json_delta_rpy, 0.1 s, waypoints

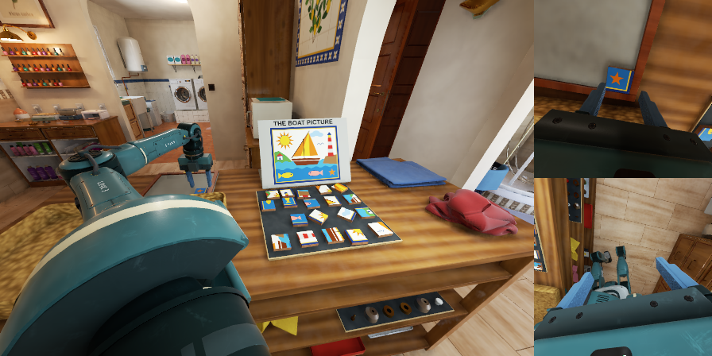R 357 -214 398, 0 0 -100, 0 -100 0, 110. L 187 728 62, 1 0 -100, 87 -50 0, 58. Base. Head 57 30. Camera 78 76 437, 47 73 -50, 84 -55 0

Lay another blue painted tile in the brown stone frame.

{"right": {"position": {"x": 0.1, "y": -0.1, "z": -0.1}}, "left": {"position": {"x": 35.4, "y": -52.8, "z": 43.5}, "rotation": {"roll": 0.0, "pitch": 0.3, "yaw": -13.7}}, "base": {"forward": -0.5, "left": 0.3, "turn_left": 0.0}, "head": {"pan": -0.2, "tilt": 0.0}}
